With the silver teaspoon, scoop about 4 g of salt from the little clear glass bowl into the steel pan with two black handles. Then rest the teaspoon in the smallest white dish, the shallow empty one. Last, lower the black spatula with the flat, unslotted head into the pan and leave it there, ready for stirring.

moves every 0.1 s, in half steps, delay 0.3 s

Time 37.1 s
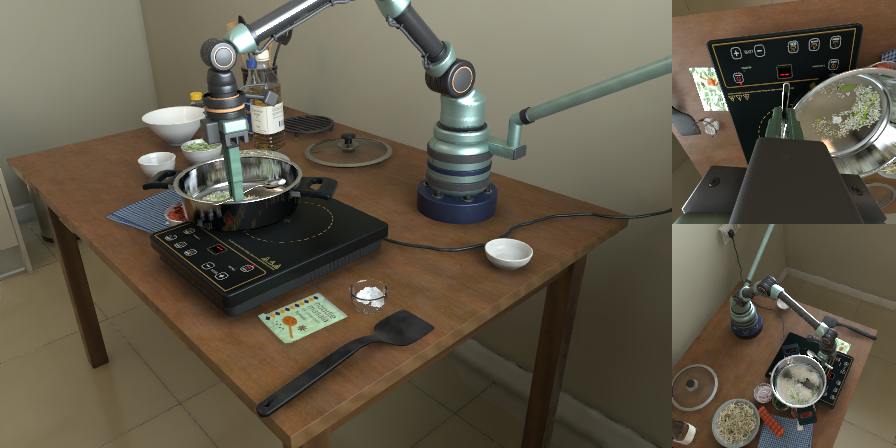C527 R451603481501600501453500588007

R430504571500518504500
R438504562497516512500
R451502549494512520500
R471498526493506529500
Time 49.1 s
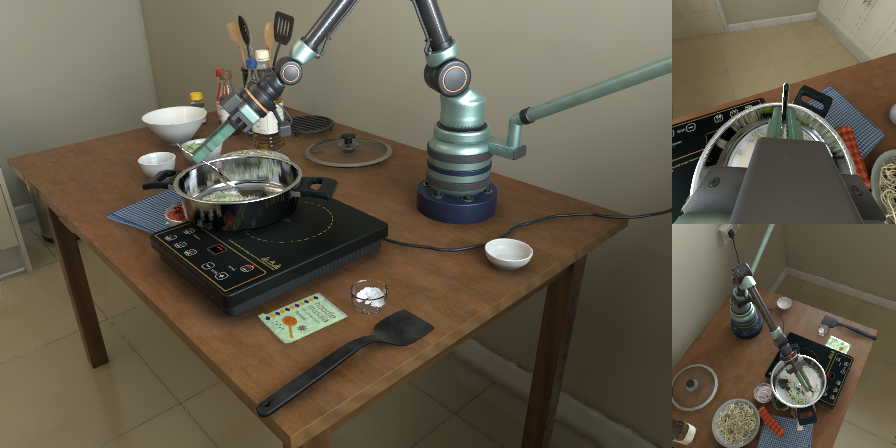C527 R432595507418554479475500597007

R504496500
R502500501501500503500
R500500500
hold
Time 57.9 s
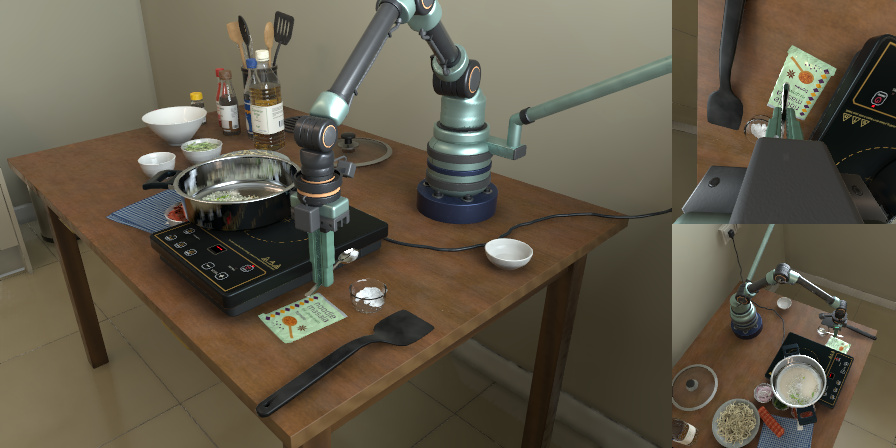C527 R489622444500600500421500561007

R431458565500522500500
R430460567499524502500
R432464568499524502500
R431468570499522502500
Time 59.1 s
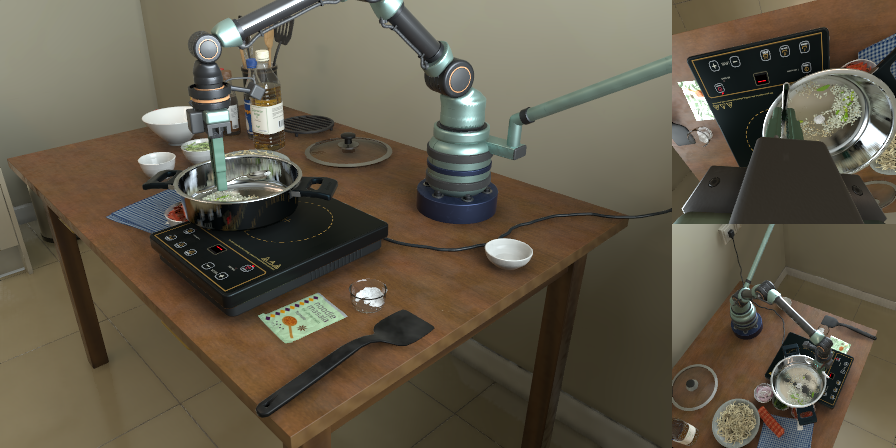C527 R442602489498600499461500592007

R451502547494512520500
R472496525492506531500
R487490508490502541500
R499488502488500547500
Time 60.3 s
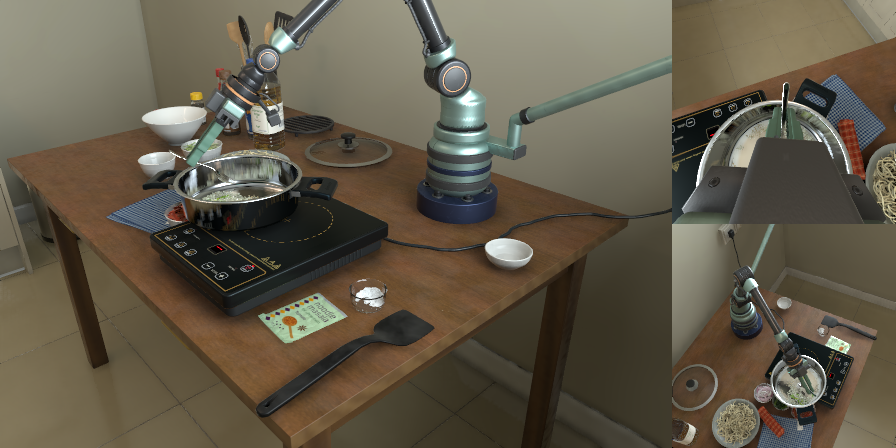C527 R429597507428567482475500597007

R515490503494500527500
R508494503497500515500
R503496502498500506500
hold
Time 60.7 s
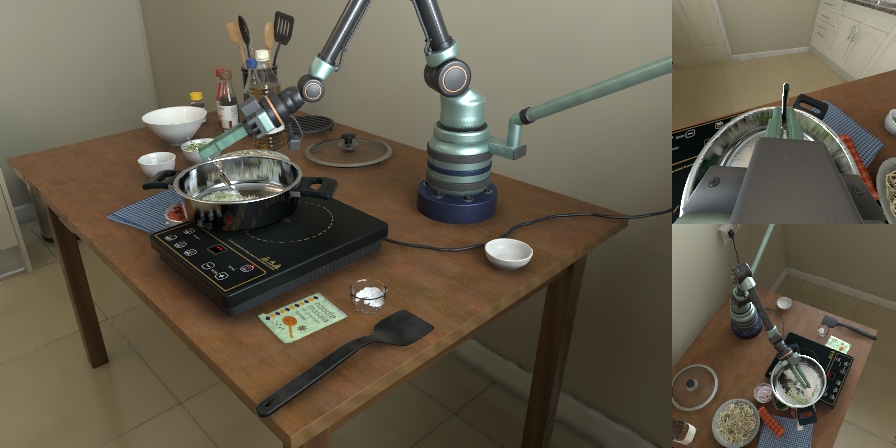C527 R434594508411539477475500597007

hold
hold
hold
hold
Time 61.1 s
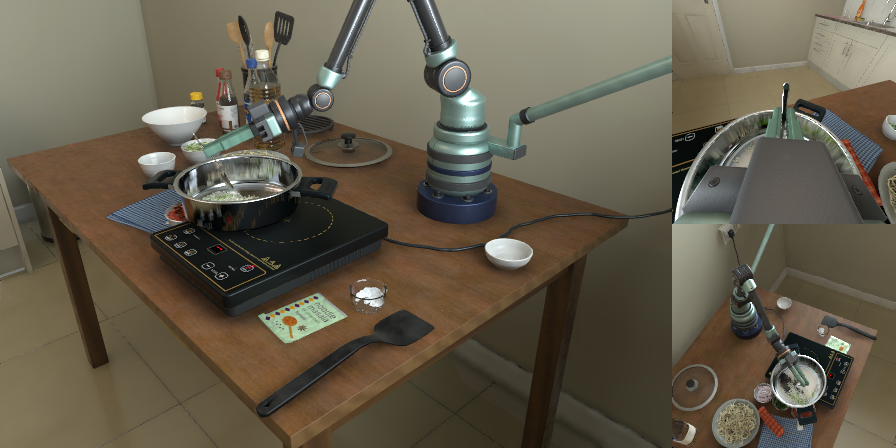C527 R435593508409534477475500597007

hold
hold
hold
hold
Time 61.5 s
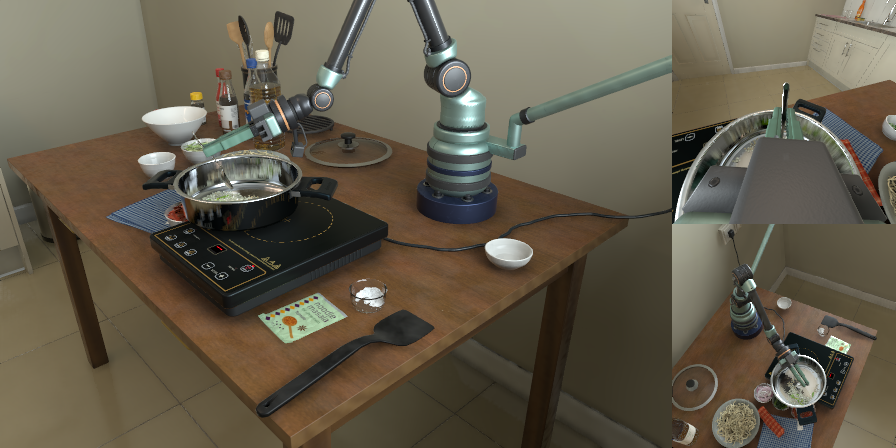C527 R435593508409534477475500597007

hold
hold
hold
hold
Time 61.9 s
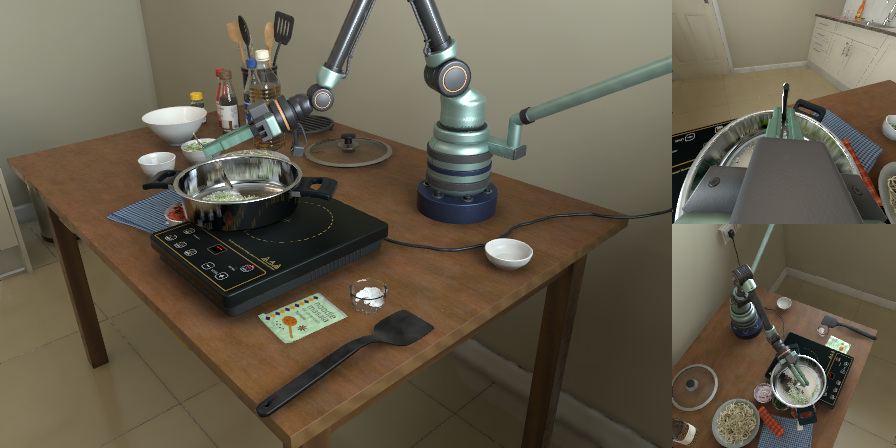C527 R435593508409534477475500597007

R509494487499496502500
R520484470501492503500
R534470448501486506500
R545458427500480507500
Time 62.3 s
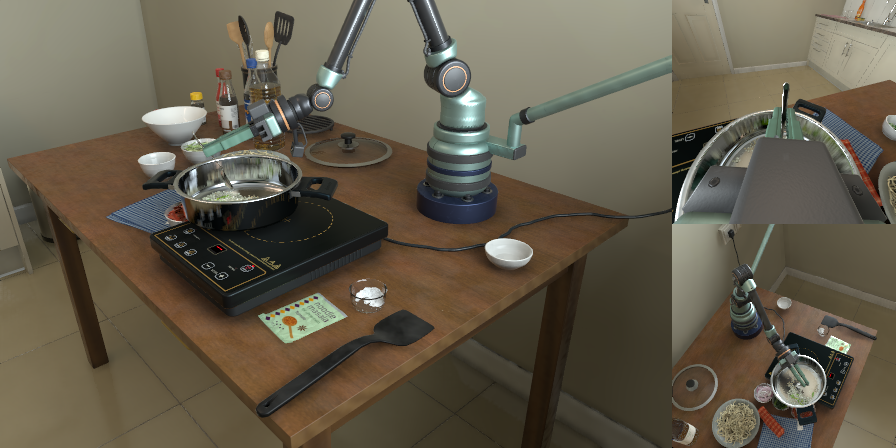C527 R435593508409534476475500597007

R557456408498476506500
R567462396498472506500
R572476389497470508500
R574494386495468508500
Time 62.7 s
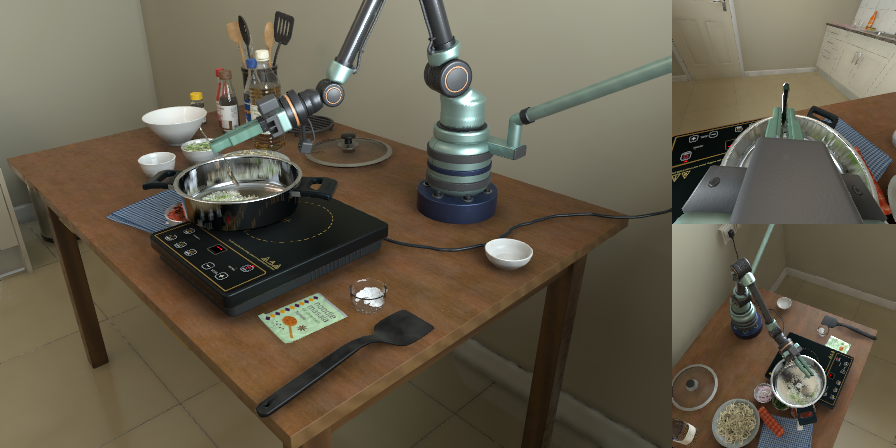C527 R444586496411531466464498593007

R579516389492470509500
R583532394492470509500
R585542402493470507500
R590550408493470507500
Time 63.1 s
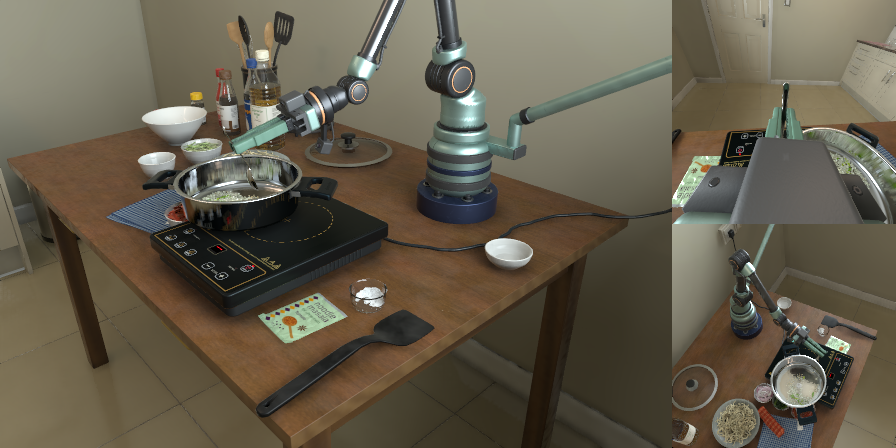C527 R459582473419524447445498583007

R598554418492470505500
R604554427493470503500
R610552438493470503500
R611552450496472502500
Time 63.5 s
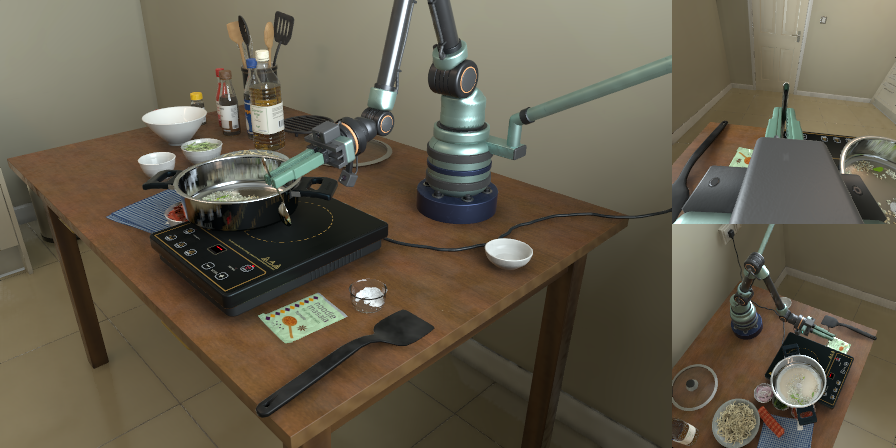C527 R478591454431516430429499570007

R592554472500478500500
R568558487500484500500
R537556491496492502500
R510552492493496503500
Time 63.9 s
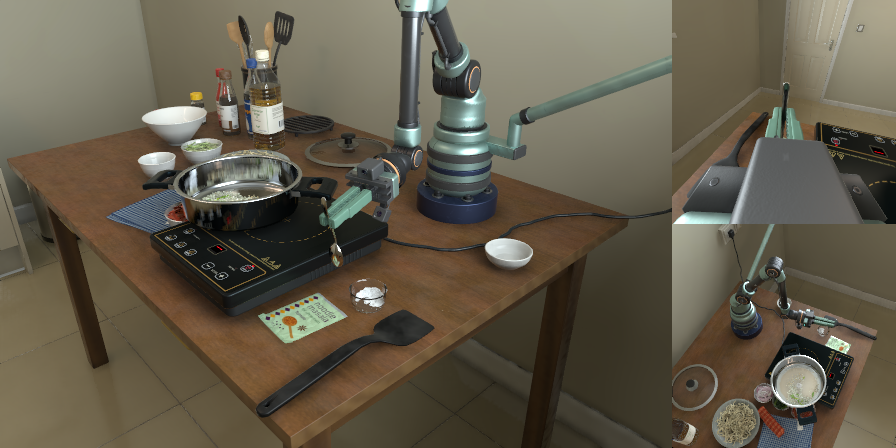C527 R500602442446512417416500554007

R500540496
R500526500
R500512500500500500500
hold
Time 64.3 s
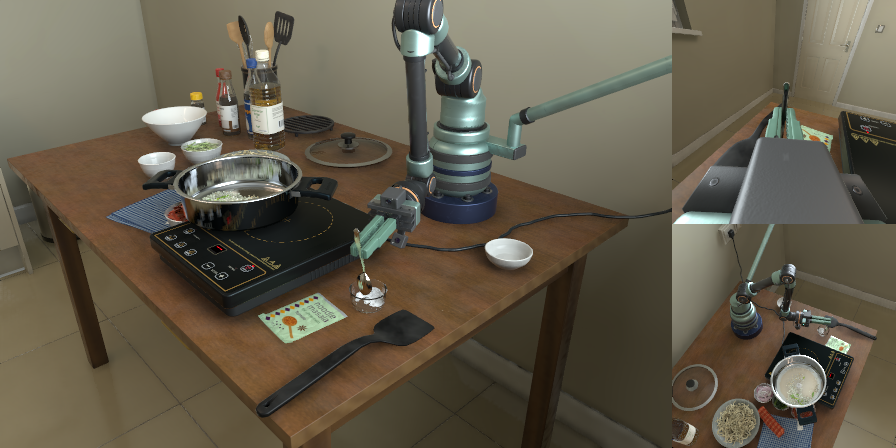C527 R506614441451509413413500549007

hold
hold
hold
R503500509
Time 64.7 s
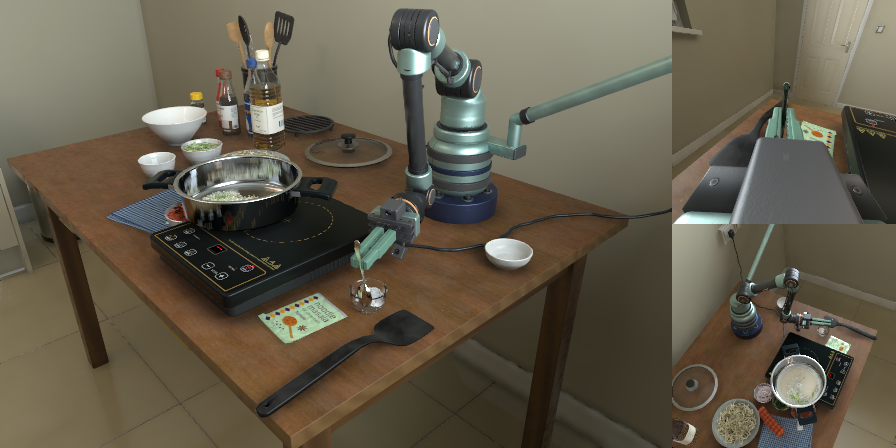C527 R506616440451509413413500549007

R509500515
R510500518
R511500519
R511500519
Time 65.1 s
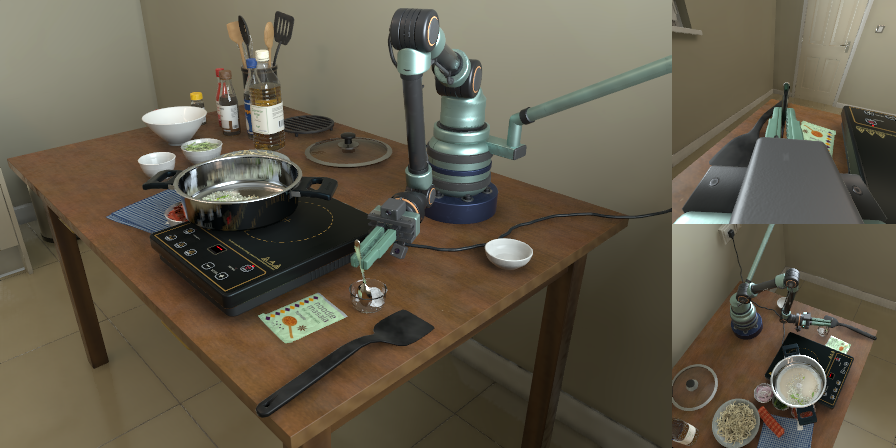C527 R507616442451509413413500549007

R509500515503500499500
R505502508508500495500
R500504500513500492500
R495506492518500490500
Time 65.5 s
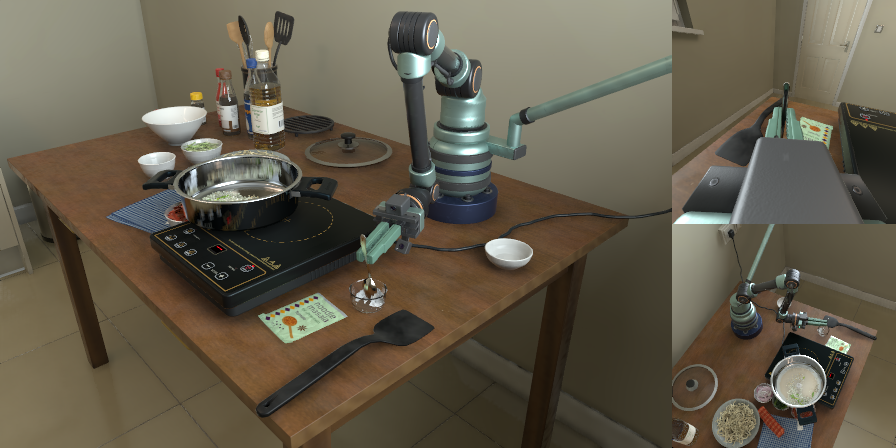C527 R509616446451509413413500549007

R491508485522500488500
R490510482523500486500
R489510483524500485500
R489512483524500485500
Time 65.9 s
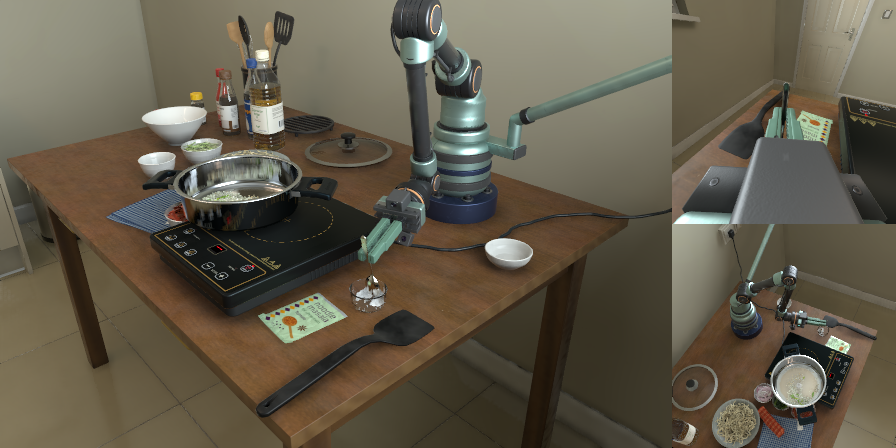C527 R509617445452522415413500549007

R489514483526500486500
R491514485527500484500
R491514485527500484500
R491516485527500484500
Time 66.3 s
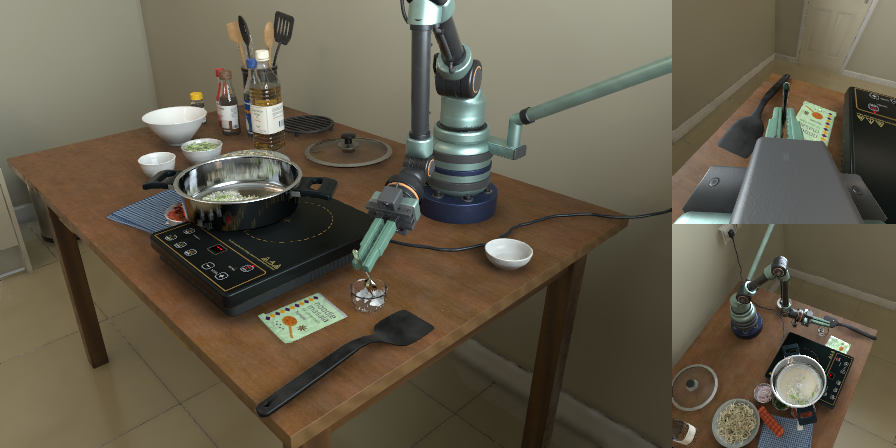C527 R507620441455542421413500550007

R493518486527500484500
R494518487528500482500
R495520490530500484500
R494520491530500484500
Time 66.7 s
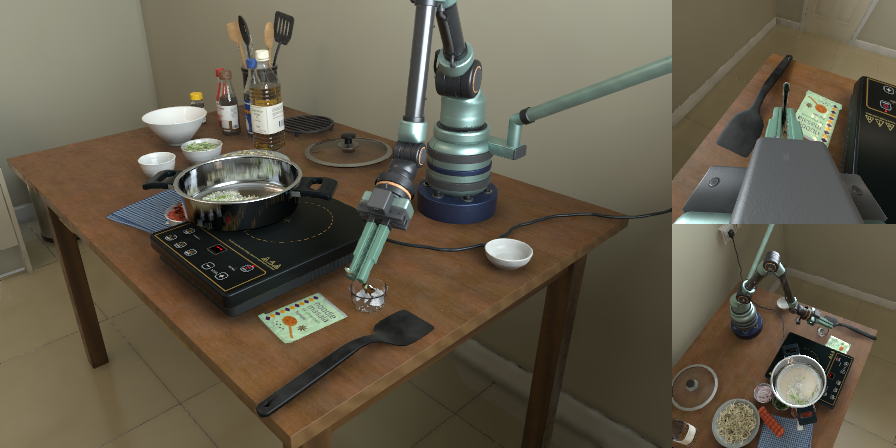C527 R505623438461562432413500550007

R495520492530500484500
R497516493531500482500
R497514493531500482500
R498514496530500484500
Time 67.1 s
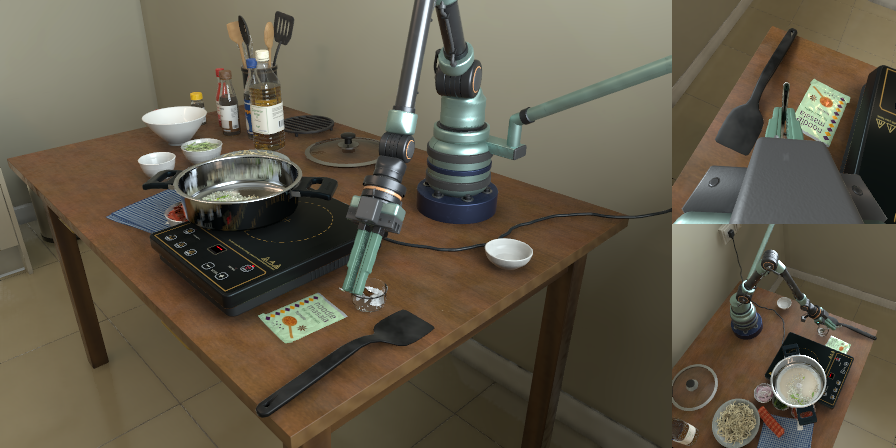C527 R503627435470580448413500549007

R498514496530500484500
R498514496531500482500
R499512497531500482500
R498512499530500484500
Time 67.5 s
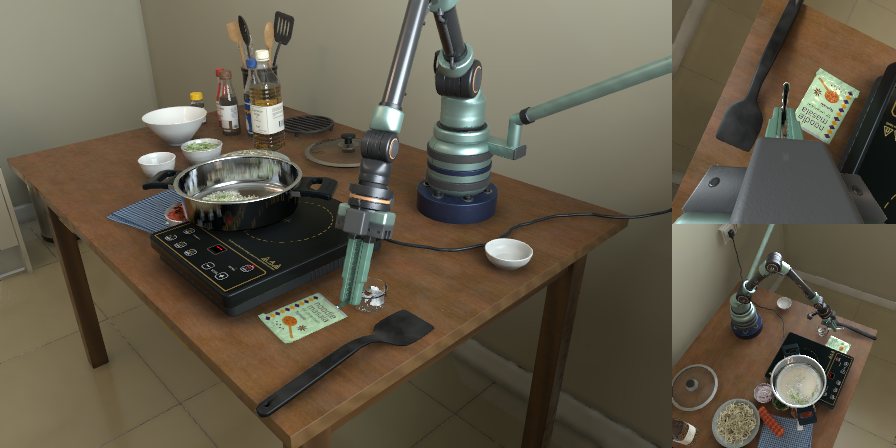C527 R502630434482593468413500549007

R498508499527500484500
R500496500520500487500
R502484501513500492500
R502486501507500497500
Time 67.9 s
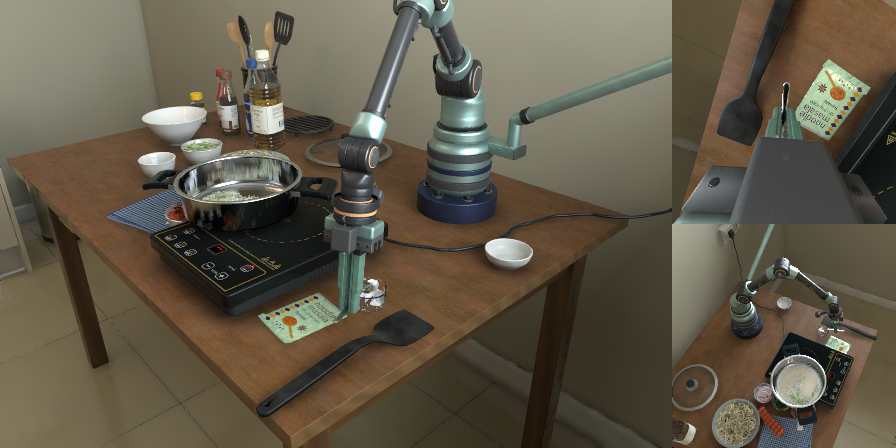C527 R502633433495599491413500549007

hold
R500500500500500500500
hold
hold
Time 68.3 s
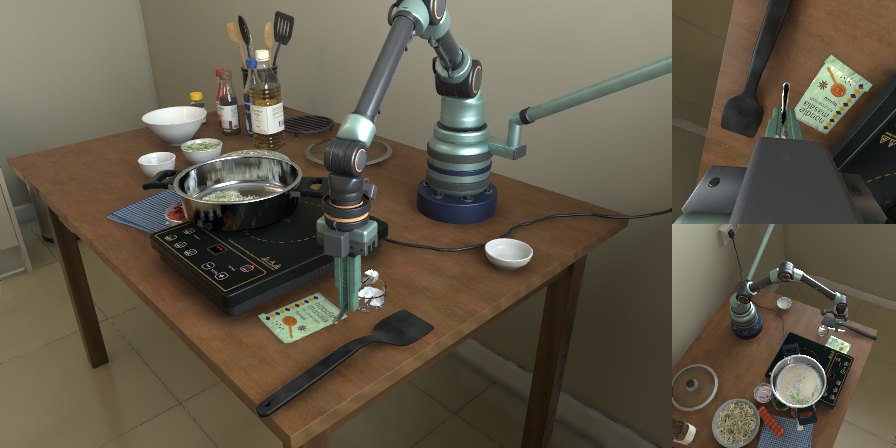C527 R502631433500600500413500549007

hold
hold
hold
hold
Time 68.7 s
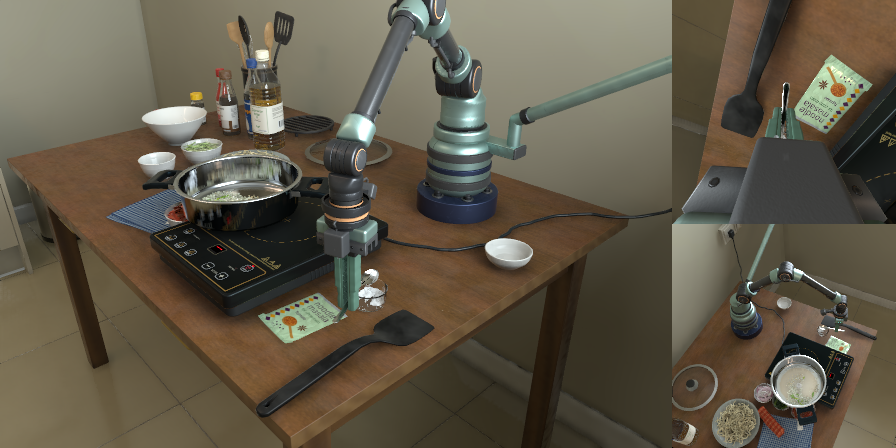C527 R502631433500600500413500549007

R492492509500504500500
R480484520500506500500
R464476534500510500500
R451468547500516500500
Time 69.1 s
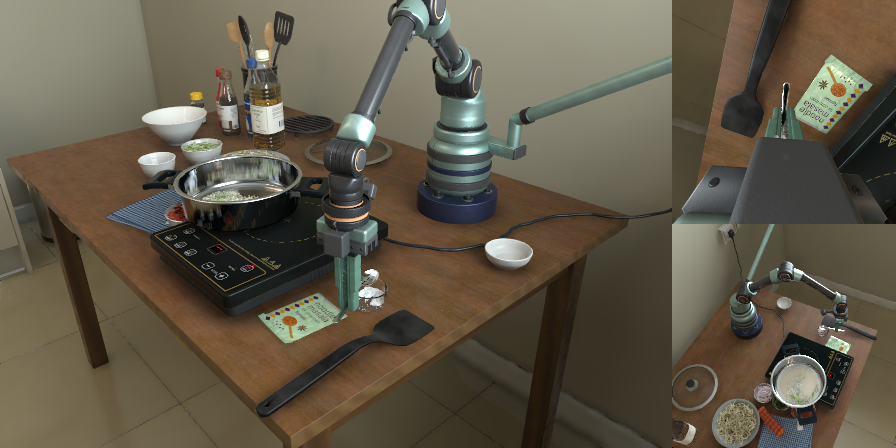C527 R502631433500600500413500550007

R440460556500520500500
R435456560500522500500
R431454565500522500500
R434456565500522500500
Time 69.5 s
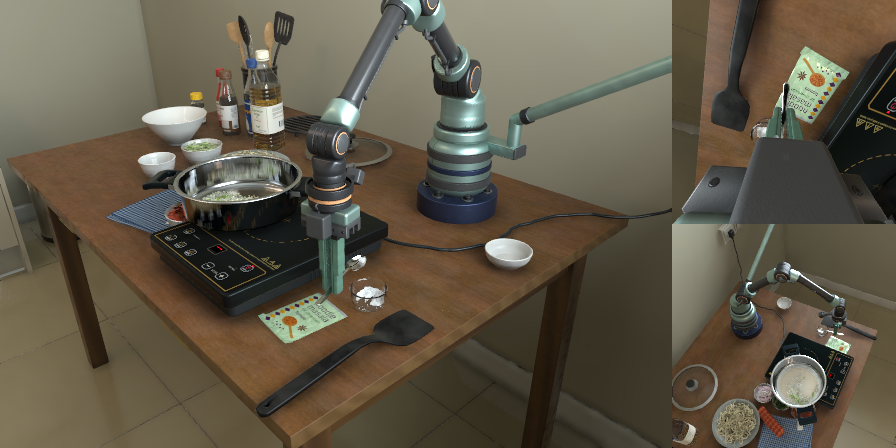C527 R493624442499600499418500558007

R431456565500522500500
R433458564499522502500
R430460567499522502500
R430464567500522500500
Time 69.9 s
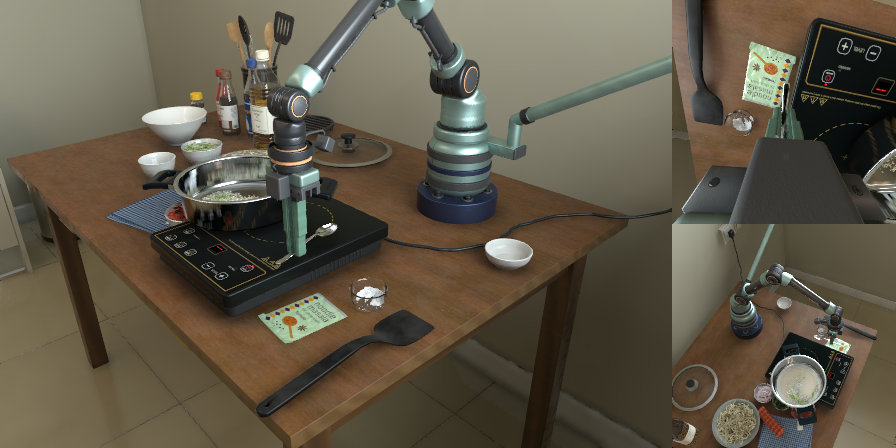C527 R478615456499600499429500571007

R427468569499522502500
R428474570499524502500
R428480570499522502500
R427484572499522502500
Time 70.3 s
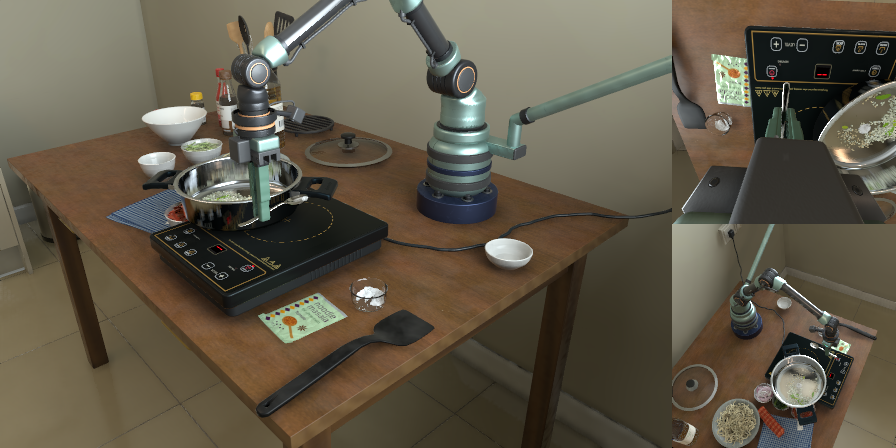C527 R462606470498600499442500582007

R426490574499522502500
R428496575499520502500
R429502573499520502500
R430504571500520504500
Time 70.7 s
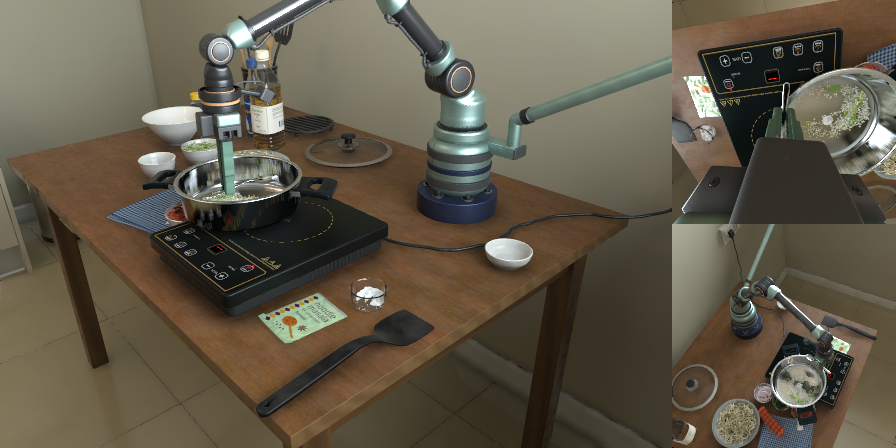C527 R446602486497600498457500591007

R439504561497516512500
R451502547495512523500
R471496526493506533500
R488490507490502541500
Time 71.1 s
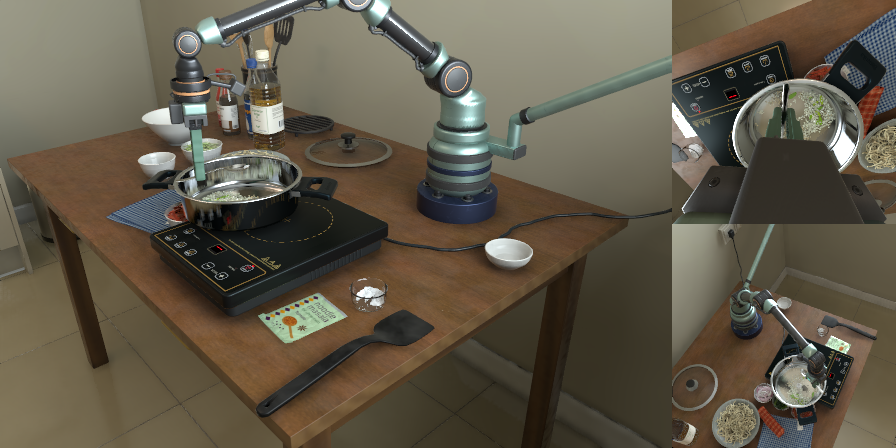C527 R431602501494600498471500596007

R499488502488500547500
R506486502488500552500
R511484502488500552500
R515482503487500553500
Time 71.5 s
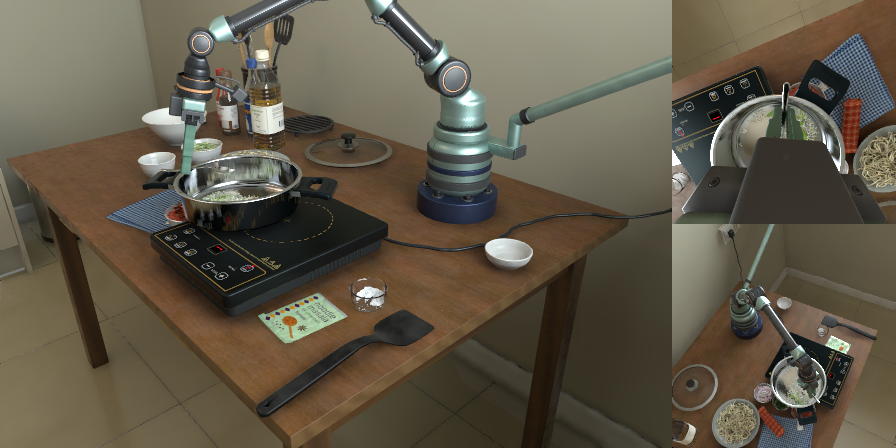C527 R425601506467594492475500597007

R519482503487500553500
R523482505487500553500
R524484506488500552500
R526484507488500547500
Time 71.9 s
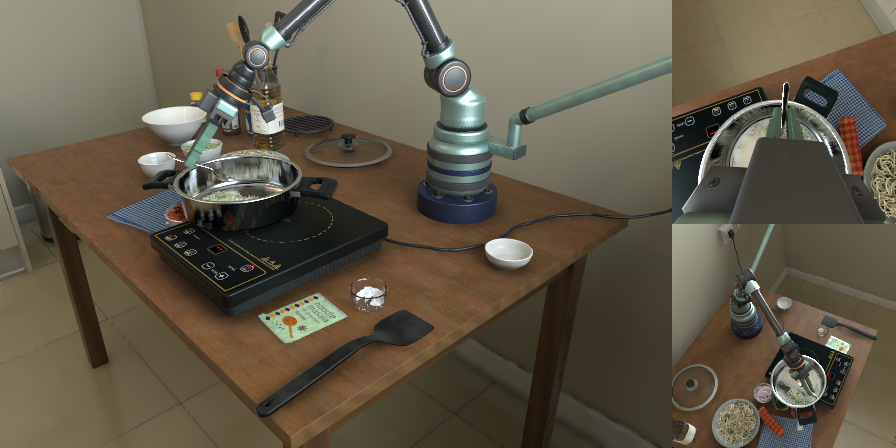C527 R428597506433572483475500597007

R521486504491500540500
R513490501494500527500
R509494501497500515500
R502496501498500506500
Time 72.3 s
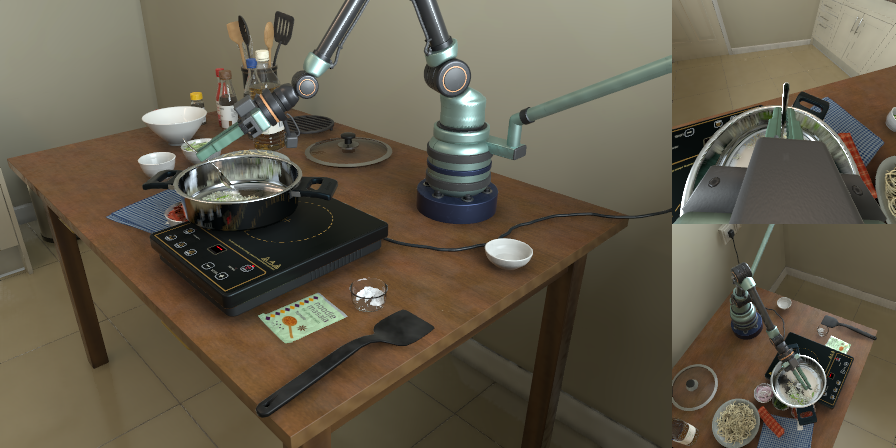C527 R434594508412542478475500597007

hold
R500500500
hold
hold
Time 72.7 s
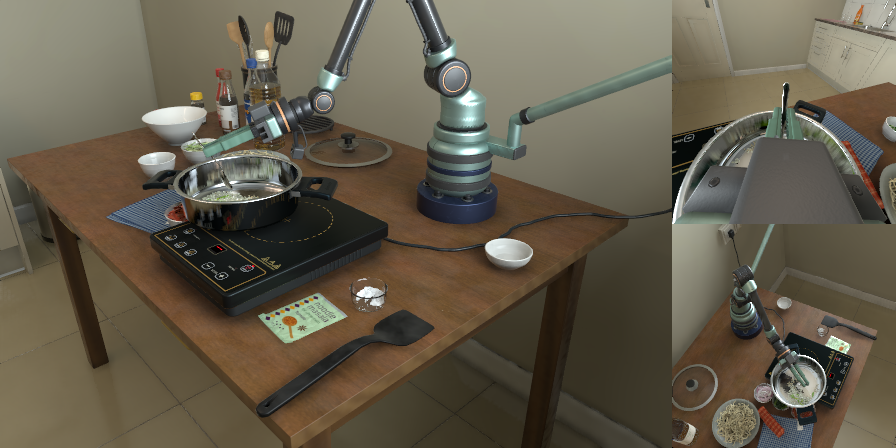C527 R435593508408532476475500597007

hold
hold
hold
hold
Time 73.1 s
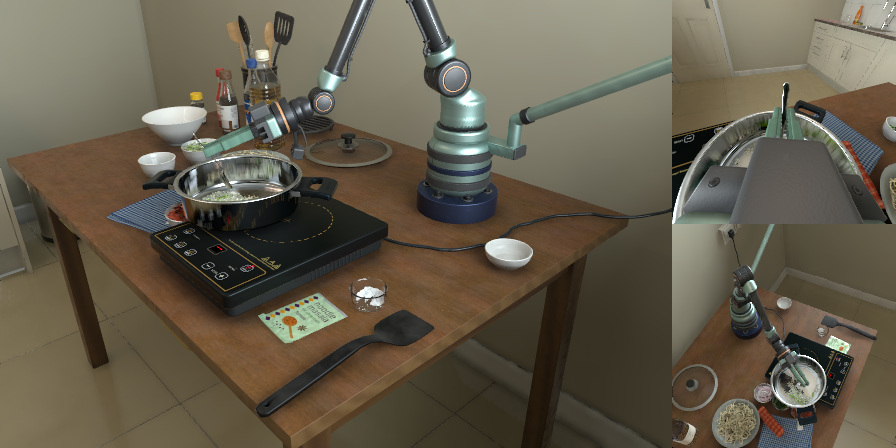C527 R435593508408532476475500597007

hold
hold
hold
hold
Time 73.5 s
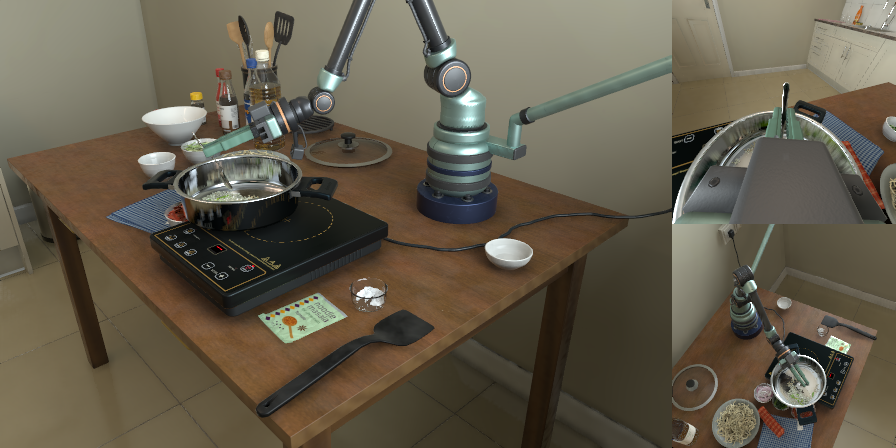C527 R435593508408532476475500597007

hold
R509492487500496500500
R517484470501492503500
R531472449500486504500
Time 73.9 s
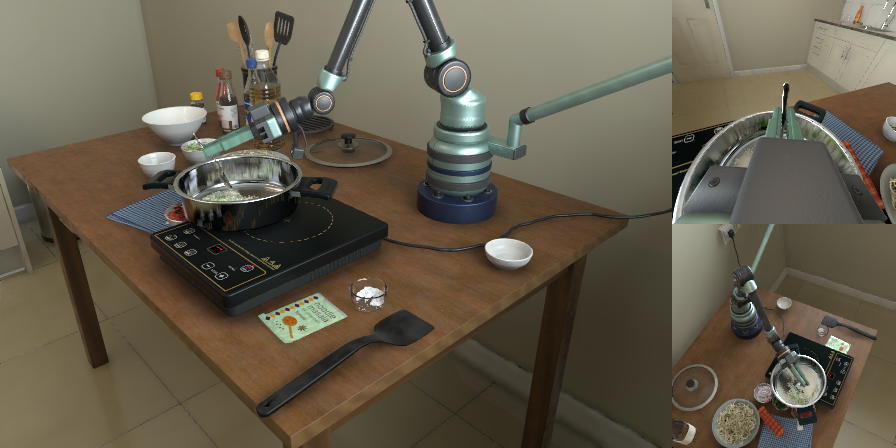C527 R435593508408532476475500597007

R547460428500482504500
R559456412501476506500
R571460398500472507500
R574478393499470509500
